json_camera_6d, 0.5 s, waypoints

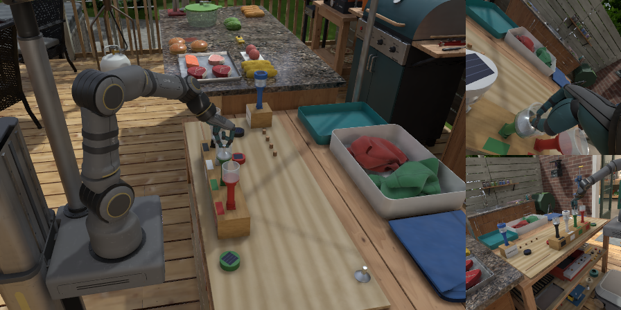R -25 -32 1190, -1 83 55, 100 5 -6, 2, tips 13 27 104, 13 47 105, 5 37 53. Base. Camera 872, 0 -84 -55
{"arm": {"position": [-0.025, -0.032, 1.190], "rotation": [0.082, -0.551, 0.830, 0.997, 0.053, -0.063], "gripper": 0.002, "thumb": [0.013, 0.027, 0.104], "index": [0.013, 0.047, 0.105], "middle": [0.005, 0.037, 0.053]}, "base": [0.000, 0.000, 0.000]}

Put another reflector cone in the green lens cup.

{"arm": {"position": [-0.021, -0.045, 1.177], "rotation": [0.082, -0.551, 0.830, 0.997, 0.054, -0.063], "gripper": 0.006, "thumb": [0.013, 0.024, 0.104], "index": [0.013, 0.050, 0.106], "middle": [0.005, 0.037, 0.053]}, "base": [0.000, 0.000, 0.000]}
